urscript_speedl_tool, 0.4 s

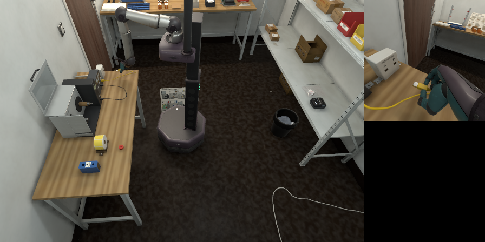R -538 1226 1566, -47 88 -10, -21 0 98, 4, tips 18 32 106, 18 58 107, 6 44 68, -10 42 60, -21 40 54. Base. Camera 2115, 0 77 63, 100 0 0

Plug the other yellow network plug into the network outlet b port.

speedl(in_tool([0.013, 0.072, 0.081, -0.08, 0.00, 0.16]), a=5)
rq_move(251)
set_thumb([0.002, 0.003, 0.001])
set_index([0.000, 0.000, 0.000])
set_middle([0.000, 0.000, 0.000])
set_ring([0.000, 0.000, 0.000])
set_little([0.000, 0.000, 0.000])
set_base([0.000, 0.000, 0.000])
